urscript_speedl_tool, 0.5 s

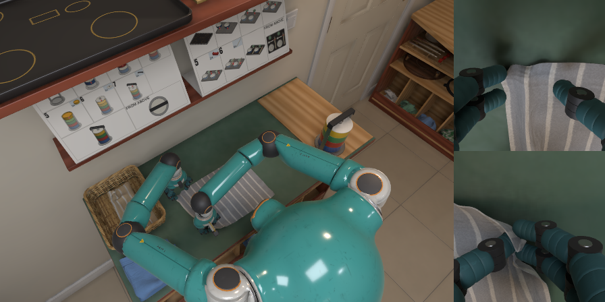R -105 1107 389, 0 100 0, -81 0 -59, 0, tips 0 -16 143, 12 -6 143, -12 -6 144. L -226 1111 548, -1 100 1, 80 0 61, 40, tips 0 29 145, 12 -27 147, -12 -28 146. Base. Camera 1148, -2 83 56, 100 3 0

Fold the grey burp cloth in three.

speedl(in_tool([0.000, 0.000, 0.000, 0.00, 0.00, 0.00]), a=5) # right
rq_move(255) # right
set_thumb([0.000, 0.000, 0.000]) # right
set_index([0.000, 0.000, 0.000]) # right
set_middle([0.000, 0.000, 0.000]) # right
speedl(in_tool([-0.015, -0.016, 0.024, 0.00, 0.00, -0.05]), a=5) # left
rq_move(174) # left
set_thumb([0.000, 0.000, 0.000]) # left
set_index([0.000, 0.000, 0.000]) # left
set_middle([0.000, 0.000, 0.000]) # left
set_base([0.000, 0.000, 0.000])
